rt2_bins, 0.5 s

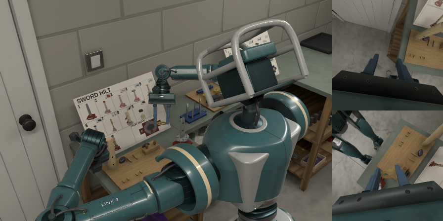R 494 -64 1009, -36 35 -86, 70 72 0, 40. L 422 316 1004, 39 -1 -92, -2 -100 1, 48. Base. Camera -384 627 1791, 65 -53 -55, -64 -77 -1

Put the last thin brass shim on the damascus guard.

0 128 86 137 127 128 202 185 128 128 128 128 128 128 144 128 128 128
